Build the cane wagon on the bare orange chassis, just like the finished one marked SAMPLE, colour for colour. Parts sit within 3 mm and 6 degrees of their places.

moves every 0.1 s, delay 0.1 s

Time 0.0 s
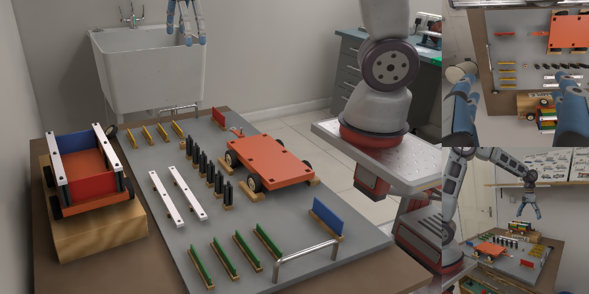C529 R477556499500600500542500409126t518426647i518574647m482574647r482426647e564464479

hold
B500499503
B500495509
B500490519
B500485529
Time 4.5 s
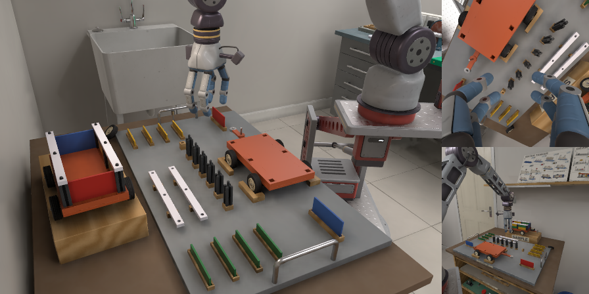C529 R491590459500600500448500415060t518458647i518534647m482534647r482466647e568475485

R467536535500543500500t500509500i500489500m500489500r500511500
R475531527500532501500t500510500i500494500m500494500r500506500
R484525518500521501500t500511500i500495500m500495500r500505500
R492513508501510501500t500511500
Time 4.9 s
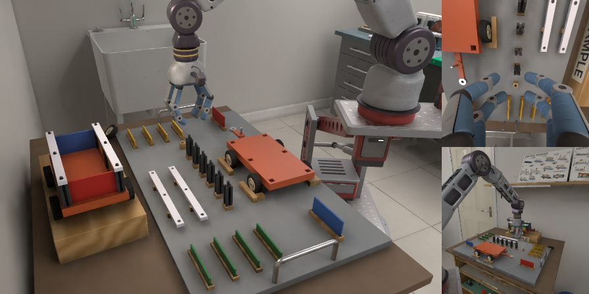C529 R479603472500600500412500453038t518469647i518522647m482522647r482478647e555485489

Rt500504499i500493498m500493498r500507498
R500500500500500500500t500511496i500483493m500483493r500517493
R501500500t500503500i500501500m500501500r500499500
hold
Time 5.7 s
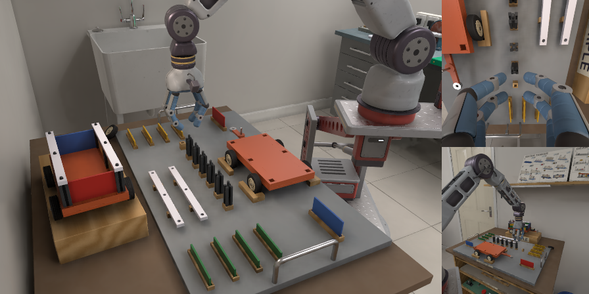C529 R478608472500600500409500458028t518478647i518522646m482522646r482478646e552487490

R499523498
R499522498
R499517498t500504500i500497500m500497500r500503500
R499511499t500508500i500494500m500494500r500506500
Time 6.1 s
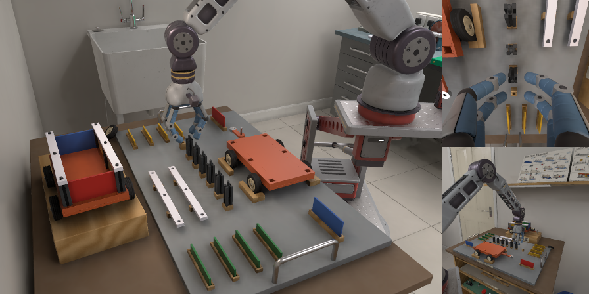C529 R477616471500600500409500458029t518478647i518523646m482523646r482477646e548492488

R499506500t500505500i500490500m500490500r500510500
Rt500506500i500494500m500494500r500504500
Rt500505500i500495500m500495500r500505500
Rt500505498i500495498m500495498r500505498
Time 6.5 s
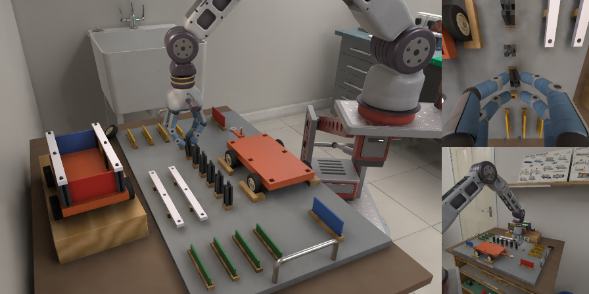C529 R477619471500600500409500458015t518485647i518515647m482515646r482485646e546493488

Rt500513494i500480491m500482492r500519492
Rt500521489i500468482m500471484r500530484
Rt500523487i500465479m500471482r500529482
Rt500525486i500465479m500474484r500526484
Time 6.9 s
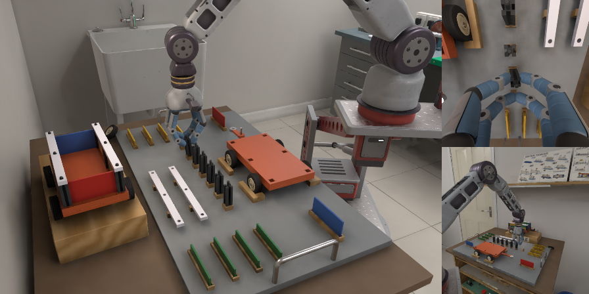C529 R477619471500600500409500458010t518487646i518513646m482505643r482495643e546493488

Rt500525487
hold
hold
R500491501
R504482501
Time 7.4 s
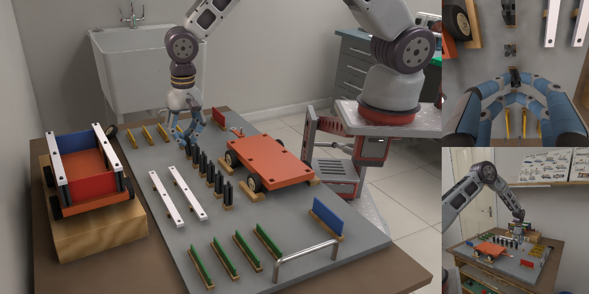C529 R477619471500600500409500458010t518488646i518513646m482505642r482495642e546493488

R517475504
R534476506
R549477509
R558482510
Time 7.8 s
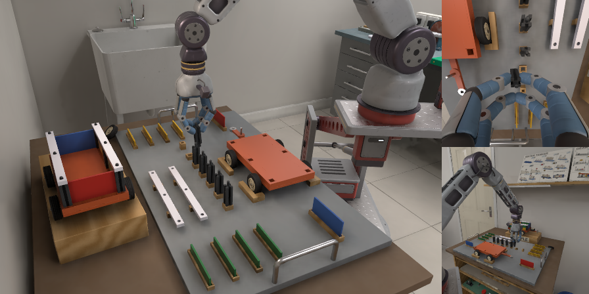C529 R486609473500600500409500458010t518488646i518513646m482505642r482495643e553486489

R563486511
R564489511
R563492511
R559496510
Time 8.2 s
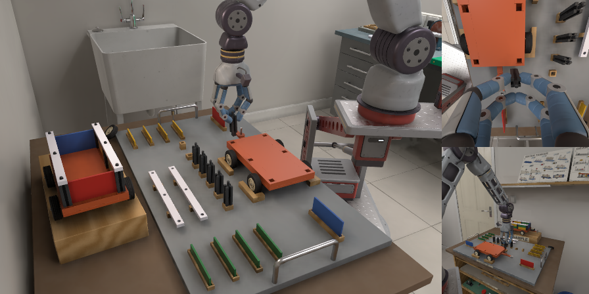C529 R511604478499600500409499458010t518488646i518513646m482505642r482495643e571472493

R547501508
R533505506
R517505503
hold
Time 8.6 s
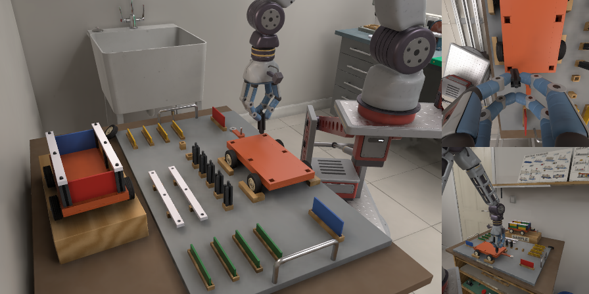C529 R528604482500600500409500458010t518488646i518513646m482505642r482495643e583466495

hold
R500500500500500499500
hold
hold
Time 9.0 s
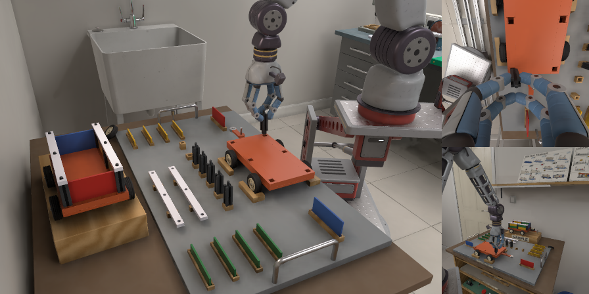C529 R529605482501600500409500458010t518488646i518513646m482505642r482495643e583466496

R503501502499500504500
R507502503498500507500
R507503503498500506500
R502504501499500503500
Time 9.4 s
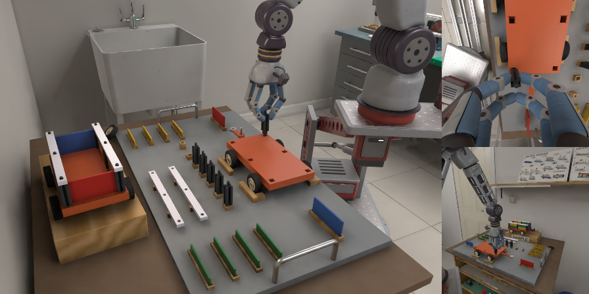C529 R530605483495600498410495458010t518488646i518513646m482505642r482495643e586465496

R500506500
R500508500
R500508500
R500506500
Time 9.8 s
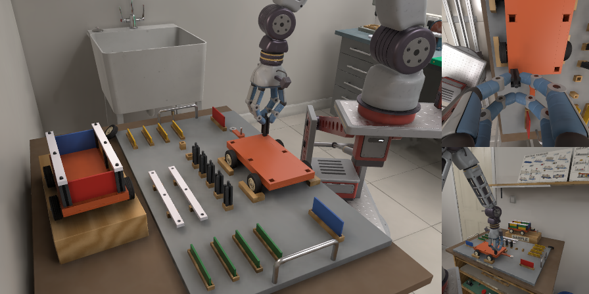C529 R530608483493600498410493458010t518488646i518513646m482505642r482495643e585465496

R500503500
hold
hold
R500501500t500518491i500472486m500481489r500519489
Rt500506498i500490497m500493497r500507497
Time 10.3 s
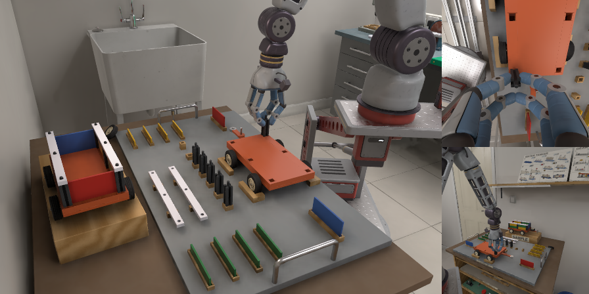C529 R531609483493600498410493458010t518488646i518513646m482505642r482495643e583466496

R500501500t500499500i500500501m500500501r500500501
Ri500501500m500501500r500499500
Rt500500499
Rt500500499i500500499m500500499r500500499
Rt500497499i500502499m500502499r500498499
Rt500494500i500505500m500507501r500492501
R500494500t500493501i500507500m500510502r500490502
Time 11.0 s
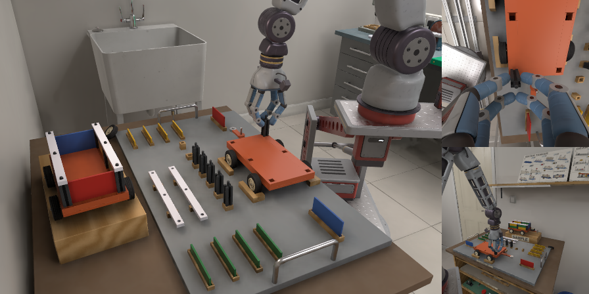C529 R531609483493600498410493458016t518484645i518516646m482508643r482492643e583466496

R499484500t500497501i500504501m500510503r500490503
R491473496i500501501
R478468491500500499500m500504502r500496502
R462474484500500498500m500503501
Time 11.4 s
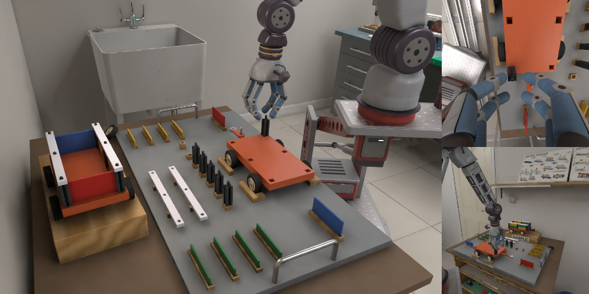C529 R528602482493600497410493458026t518480646i518521647m482518646r482482646e587464497

R448487478501501497500
R439503473501501497500r500499500
R437513473501501498500
R439519473500500498500
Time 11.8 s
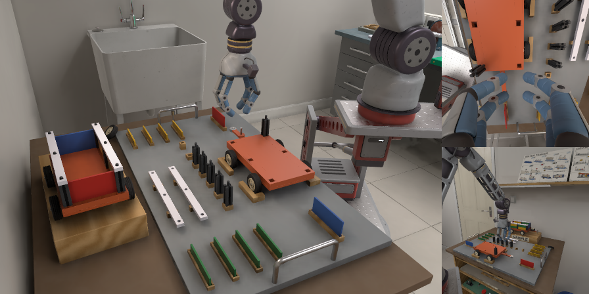C529 R508598472497600499409497459025t518480646i518520647m482520646r482480647e578469493

R441523474500500498500
R450523479
R463520484500500500500
R478512491500500500500
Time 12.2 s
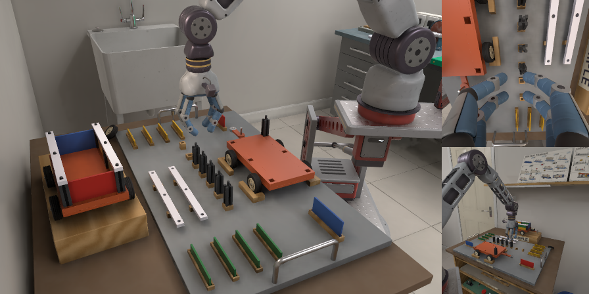C529 R486607463500600499409500459025t518480646i518520647m482520646r482480647e558483485

R490507496
hold
hold
hold
